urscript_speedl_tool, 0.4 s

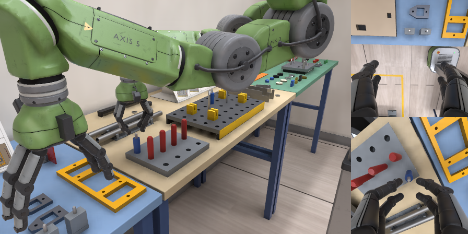R -134 360 804, 0 100 0, -93 0 -36, 28, tips 18 -22 147, 18 22 147, -18 22 147, -18 -21 146. L -178 270 364, 0 100 0, 63 0 78, 126, tips 18 74 147, 18 -74 147, -18 -74 147, -18 74 147. Base. Camera 1322, 0 38 93, 100 1 0

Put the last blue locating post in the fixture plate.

speedl(in_tool([0.001, -0.001, 0.005, 0.00, 0.00, 0.00]), a=5) # right
rq_move(198) # right
set_thumb([0.000, 0.000, 0.000]) # right
set_index([0.000, 0.000, 0.000]) # right
set_middle([0.000, 0.000, 0.000]) # right
set_ring([0.000, 0.000, 0.000]) # right
speedl(in_tool([0.000, 0.000, 0.000, 0.00, 0.00, 0.00]), a=5) # left
rq_move(0) # left
set_thumb([0.000, 0.000, 0.000]) # left
set_index([0.000, 0.000, 0.000]) # left
set_middle([0.000, 0.000, 0.000]) # left
set_ring([0.000, 0.000, 0.000]) # left
set_base([0.000, 0.000, 0.000])
